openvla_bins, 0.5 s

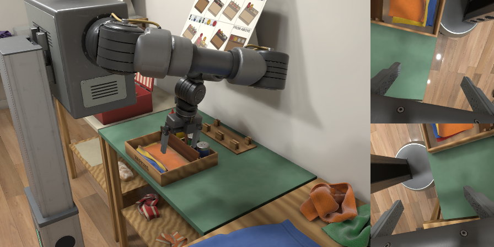R -21 76 1258, -17 85 50, 84 -13 52, 108. L -285 -90 1640, -4 95 30, -84 13 -53, 108. Base. Camera 842, -3 -90 -44

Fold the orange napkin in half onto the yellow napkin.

done
